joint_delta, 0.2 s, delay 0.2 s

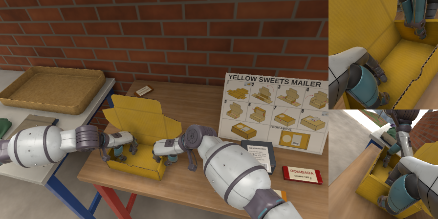R joints 81 50 -72 95 107 -52 -61, 685 -123 49, 6 18 -98, 3 98 18, 0, tips 22 47 152, 24 71 154, 9 56 78. L joints 84 42 -80 108 39 -59 46, 705 57 23, 1 1 -100, -90 44 0, 26, tips 19 -35 153, 30 -80 154, 6 -83 155. Torso joints 471. Base. Camera 239 -357 835, 66 28 -69, 28 -95 -12

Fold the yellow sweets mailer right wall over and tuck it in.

R505496499493504492502500t500497500i500502500m500500501 L489497494489484511503502t503501501i500497501m500499500 T499 B500500500
